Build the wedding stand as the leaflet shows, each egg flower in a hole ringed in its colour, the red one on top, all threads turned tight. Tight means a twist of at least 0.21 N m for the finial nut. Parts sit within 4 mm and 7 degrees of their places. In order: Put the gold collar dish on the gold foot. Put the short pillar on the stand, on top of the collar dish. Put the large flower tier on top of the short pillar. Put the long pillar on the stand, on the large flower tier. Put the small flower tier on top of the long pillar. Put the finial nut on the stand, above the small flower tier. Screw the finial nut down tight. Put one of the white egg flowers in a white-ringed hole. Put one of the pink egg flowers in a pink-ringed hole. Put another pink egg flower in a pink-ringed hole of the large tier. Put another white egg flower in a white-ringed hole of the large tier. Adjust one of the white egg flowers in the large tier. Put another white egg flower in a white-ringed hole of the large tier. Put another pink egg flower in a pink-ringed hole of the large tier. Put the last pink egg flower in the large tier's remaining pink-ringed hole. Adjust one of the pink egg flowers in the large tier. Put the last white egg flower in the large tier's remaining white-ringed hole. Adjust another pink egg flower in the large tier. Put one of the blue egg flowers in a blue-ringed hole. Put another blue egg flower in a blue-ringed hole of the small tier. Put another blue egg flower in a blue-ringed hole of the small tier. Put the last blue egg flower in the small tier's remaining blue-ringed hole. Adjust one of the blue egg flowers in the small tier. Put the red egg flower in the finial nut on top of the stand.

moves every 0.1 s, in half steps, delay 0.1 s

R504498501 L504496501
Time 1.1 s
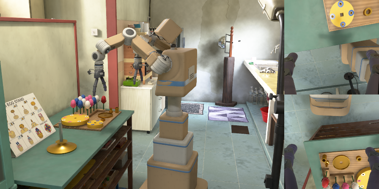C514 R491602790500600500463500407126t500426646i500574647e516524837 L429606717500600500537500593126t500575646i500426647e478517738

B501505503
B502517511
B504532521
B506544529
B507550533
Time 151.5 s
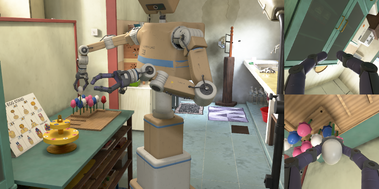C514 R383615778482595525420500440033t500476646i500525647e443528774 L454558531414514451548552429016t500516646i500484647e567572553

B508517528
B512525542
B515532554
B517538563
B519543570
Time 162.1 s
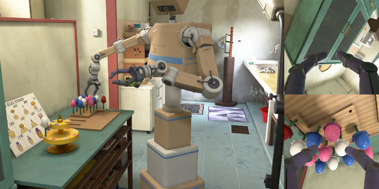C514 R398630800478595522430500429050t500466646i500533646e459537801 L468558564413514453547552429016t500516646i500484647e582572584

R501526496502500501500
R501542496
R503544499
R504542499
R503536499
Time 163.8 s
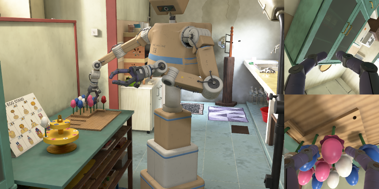C514 R398644800478595522430500429050t500466646i500533646e458545794 L468558564413514453547552429016t500516646i500484647e582572584

Rt500512500i500488500
Rt500513500i500488500
Rt500502499i500496500
Rt500503498i500495498
Rt500504498i500492497
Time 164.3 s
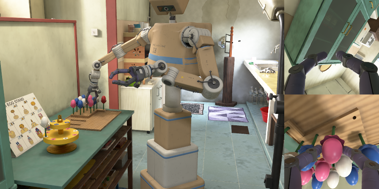C514 R398644800478595522430500429035t500474646i500526647e458545794 L468558564413514453547552429016t500516646i500484647e582572584

R504494499i500493498
R504474499t500507498i500492498
R503452499500496500500
R503432499500486500500
R503418499500476500500t500506499
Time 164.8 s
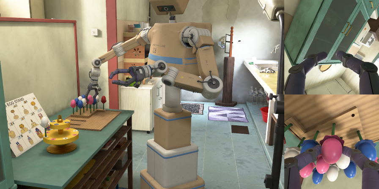C514 R398636800476595521433500425033t500475646i500525646e459540799 L468558564413514453547552429016t500516646i500484647e582572584

R501406496501466498500
R500400494501458498500
R501408492501460498500
R502424494503466499500
R501446496503476499500
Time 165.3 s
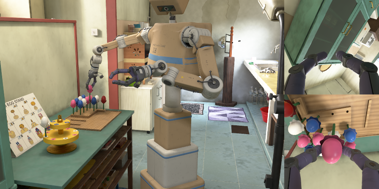C514 R398613798471595514462502408033t500475646i500525646e464527809 L468558564413514453547552429016t500516646i500484647e582572584

R501462496501486498500
R501480496
R503492499500498500500
hold
hold
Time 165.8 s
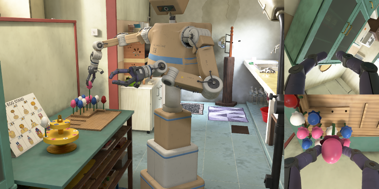C514 R397608798471595512468502405033t500475646i500525646e465525810 L468558564413514453547552429016t500516646i500484647e582572584

B500500502
B500499510
B501498520
B501497531
B501496540
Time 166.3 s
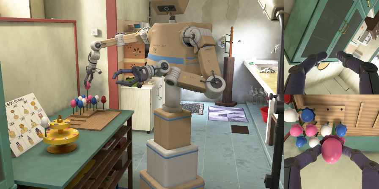C514 R391608790470595511473502404033t500475646i500525646e457526805 L475558560416514448551552431016t500516646i500484647e587572586

B502496549
B503495559
B503494566
B503494570
B503494574
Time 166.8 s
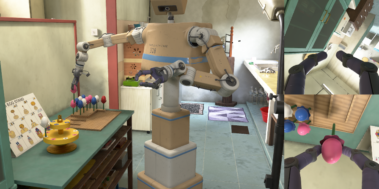C514 R371608754469595504495502400033t500475646i500525646e433526784 L504558549429514431565552444016t500516646i500484647e608572600

B503494579
B503493581
B503493580
B503493579
B503494573
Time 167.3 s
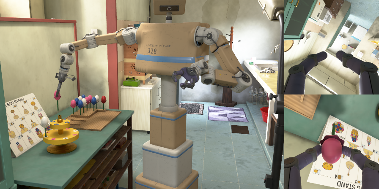C514 R358608701469595494525502403033t500475646i500525646e408526748 L546558545453514413578552466016t500516646i500484647e630572624

B503495569
B503495565
B502495556
B501496548
B501497539
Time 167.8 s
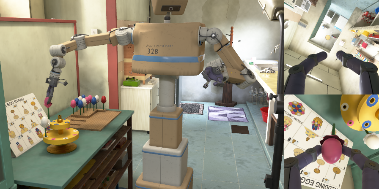C514 R359608660471595488546503411033t500475646i500525646e397526717 L577558550474514404584552485016t500516646i500484647e642572647

B501497528
B501498518
hold
hold
hold
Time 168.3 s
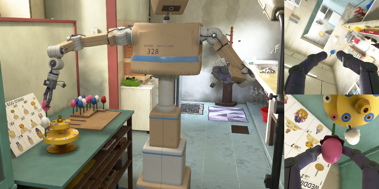C514 R361608649472595486552503414033t500475646i500525646e395526709 L585558553480514403585552490016t500516646i500484647e644572653

hold
hold
hold
hold
R503520499502500501500
R501544496504500501500
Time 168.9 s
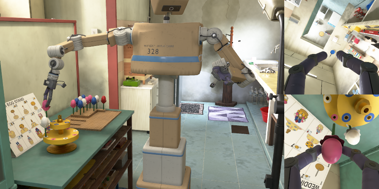C514 R361610650472595486552503414033t500475646i500525646e395526708 L585558553480514403585552490016t500516646i500484647e644572653

R502550494504500499500
R501544496
R503532499502500501500
R502524501
R503522503
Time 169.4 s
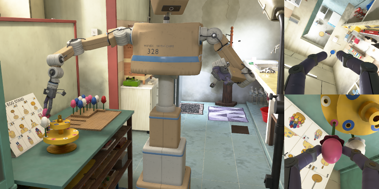C514 R361622648472595489552505414033t500475646i500525646e397532702 L585558553480514403585552490016t500516646i500484647e644572653

R503522503
R502522501
R502520501
R504510501
R503500503
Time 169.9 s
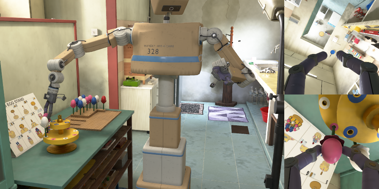C514 R361628648472595489552505414033t500475646i500525646e398535701 L585558553480514403585552490016t500516646i500484647e644572653

hold
hold
hold
hold
R503496499
hold
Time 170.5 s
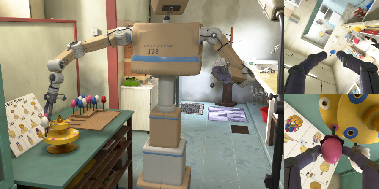C514 R361628648472595489552505414033t500475646i500525646e398535701 L585558553480514403585552490016t500516646i500484647e644572653

R504496499
hold
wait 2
Rt500504499i500494499
R501494503t500501500i500498500
Rt500499500i500501500
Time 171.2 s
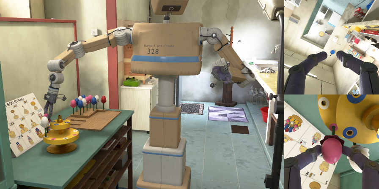C514 R361628648472595489552505414033t500475646i500526646e398535701 L585558553480514403585552490016t500516646i500484647e644572653

R504488501t500497500i500503500
R504466501t500495500i500505500
R501442503499496502500t500492500i500507500
R503422503497484501500t500494500i500505500
R505410504496472499500
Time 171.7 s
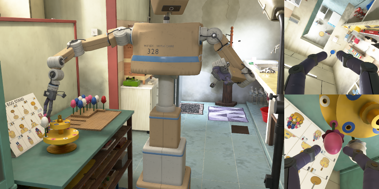C514 R361620648471595488554505416046t500468646i500531647e396530705 L585558553480514403585552490016t500516646i500484647e644572653

R504422506496472499500
R503448503496480499500
R502472501
R502488501500496500500
hold
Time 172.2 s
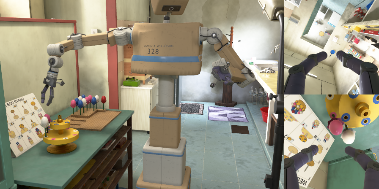C514 R361606648475595480568503426050t500466646i500533647e395524711 L585558553480514403585552490016t500516646i500484647e644572652

hold
hold
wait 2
R503498503
hold
hold
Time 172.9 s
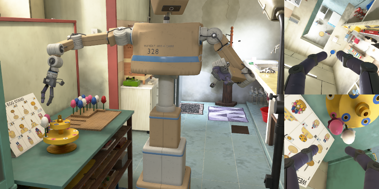C514 R361606648475595480568503427050t500466646i500533647e395524711 L585558553480514403585552490016t500516646i500484647e644572653

hold
B498499497
B491496487
B482493473
R501496509 B473490459
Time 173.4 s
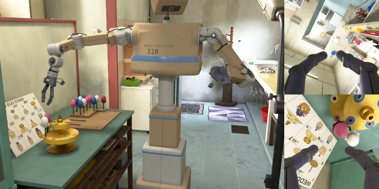C514 R359606659474595482565503424050t500466646i500533647e395524722 L578559554476514404584552486016t500516646i500484647e641572653

B466488447
B459485437
B454484430
B453484428
B452483426
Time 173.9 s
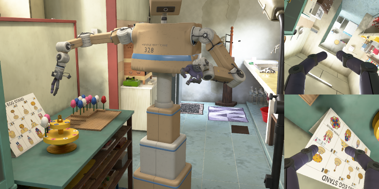C514 R354606727470595488545503411050t500466646i500533647e404524778 L542558573454514412579552467016t500516646i500484647e627572653

B454484430
B458485437
B464487445
B473490459
B482493471
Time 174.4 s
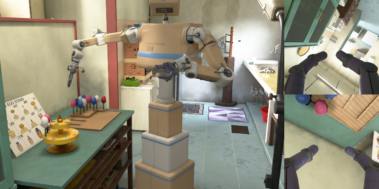C514 R364606788468595494525503403050t500466646i500533647e423524826 L514558597436513424569552450016t500516646i500484647e614572656

B492497487
hold
hold
hold
hold
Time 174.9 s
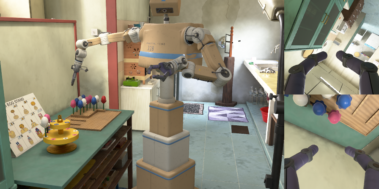C514 R365606793468595496522503403050t500466646i500533647e426524831 L511559599434514426568552449016t500516646i500484647e612572656

hold
hold
hold
hold
hold
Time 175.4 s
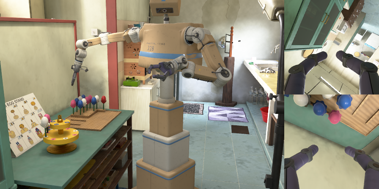C514 R365606794468595496522503403050t500466646i500533647e426524831 L512558599434514426568552449016t500516646i500484647e612572657

R504514501500494500500
R504534499497486501500
R505554498497478503500
R504568499497474503500
R504572499495472502500
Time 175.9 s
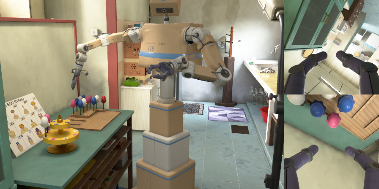C514 R366618793469594490537502407050t500466646i500533647e426527831 L512558599434514426568552449016t500516646i500484647e612572656

R504564499495474502500
R504548501497480501500
R504534501499486502500
R504516501
R504502499499498502500
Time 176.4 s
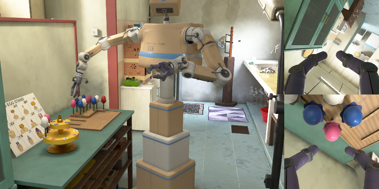C514 R366630793470594483551500414050t500466646i500533647e426533829 L512558599434514426568552449016t500516646i500484647e612572656

hold
hold
R500516500
R498536499
R501546498
